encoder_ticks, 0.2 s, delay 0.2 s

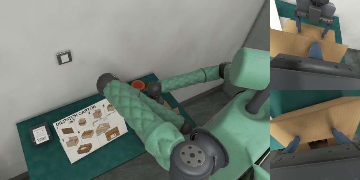R joints 46 43 -77 116 64 -89 81, 549 -127 128, -18 4 -98, -21 -98 0, 110. L joints 82 -3 -136 126 14 -100 138, 453 -128 180, 79 -16 -59, -20 -98 0, 0. Torso joints 919. Base. Camera -5 591 1375, 48 -45 -75, -65 -76 5
2569,2541,1176,3365,2774,1038,2971,110,2983,2015,500,3485,2207,905,3618,0,919,0,0,2048

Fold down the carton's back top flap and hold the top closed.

2567,2540,1174,3360,2769,1041,2969,110,2926,2061,521,3435,2148,935,3552,0,919,0,0,2048
